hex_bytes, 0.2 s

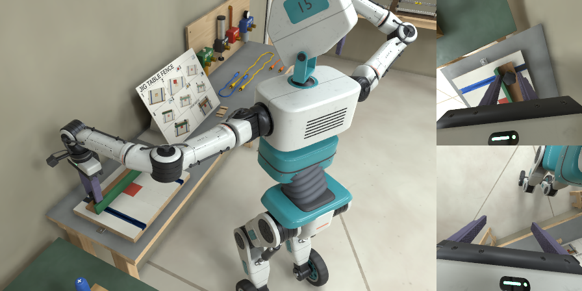R 464 672 1431, 0 100 -1, -88 0 -48, 128. L -420 885 822, 0 100 0, -74 0 67, 46. Base. Camera 965, 0 63 77, 100 0 0

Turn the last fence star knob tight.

8008008008008008000008008008008038002E2A4B800800800
